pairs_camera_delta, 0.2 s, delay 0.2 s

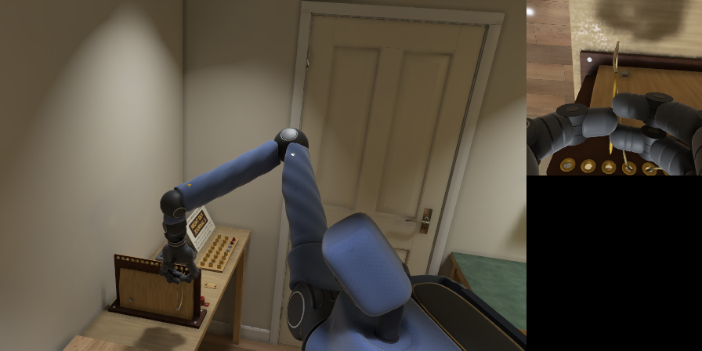R -303 386 1433, -3 85 52, -98 -12 14, 0, tips 0 -9 158, 15 7 160, -15 7 160. Base. Camera 1073, 7 -94 -33

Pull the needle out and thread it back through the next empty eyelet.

position x=+0 y=+0 z=+0 rotation rx=+0.2 ry=-0.2 rz=-0.1 thumb thumb_x=+0 thumb_y=+2 thumb_z=-1 index index_x=+0 index_y=-2 index_z=-1 middle middle_x=+0 middle_y=-2 middle_z=-1 | base forward=+0 left=+0 turn_left=+0.0
